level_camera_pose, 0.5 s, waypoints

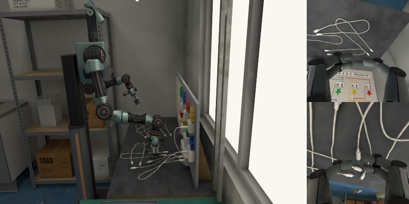R -44 703 1242, -22 97 -11, 47 1 -88, 20, tips 0 -20 128, 12 17 130, -12 17 130. L -149 520 1830, 37 93 5, -12 0 99, 21, tips 0 20 129, 12 -19 131, -12 -19 131. Base. Camera 740, -1 27 96, 100 3 0
R489676560478597489547501412020t500500500i500500500m500500500 L463630707537593505488500599021t500500500i500500500m500500500 B500500500

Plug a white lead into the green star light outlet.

R489676560477597488547500412021t500500501i500502501m500502501 Li500499500m500499500
